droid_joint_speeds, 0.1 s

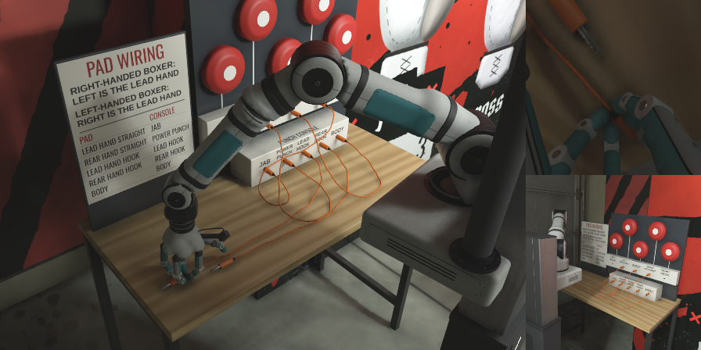R joints -41 59 82 3 38 -45, 524 408 17, 0 4 -100, 11 99 4, 89, tips 0 -119 127, 12 -4 147, 13 14 147, -13 14 147, -11 -4 146. Torso joints 761. Base. Camera -245 955 942, 56 -61 -56, -73 -68 1

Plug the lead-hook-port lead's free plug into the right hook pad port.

[0.02, -0.15, 0.10, 0.00, 0.05, -0.01, 0.54, 0.000, 0.000, 0.000, 0.000, 0.000, 0.000, 0.000, 0.000, 0.000, 0.000, 0.000, 0.000, 0.000, 0.000, 0.000, 0.000, 0.000, 0.000, 0.00]
